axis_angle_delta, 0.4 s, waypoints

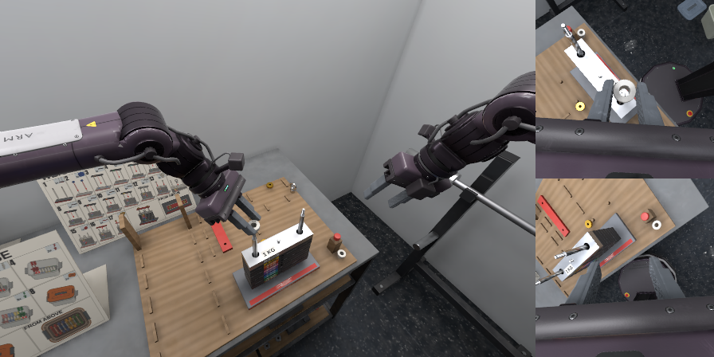R 468 -294 355, 21 32 -92, -15 -92 -36, 58. L 434 6 337, -20 -58 -79, -94 34 0, 27. Base. Camera 138 -7 760, 71 -5 -70, -7 -100 0

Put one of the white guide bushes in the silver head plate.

right position: 0.0 -0.1 0.0; rotation: 0.68 0.74 0.00 0.1
left position: 0.1 0.0 -7.0; rotation: 0.70 -0.40 -0.59 0.9; gripper: 0.0
base: 0.0 0.0 0.0
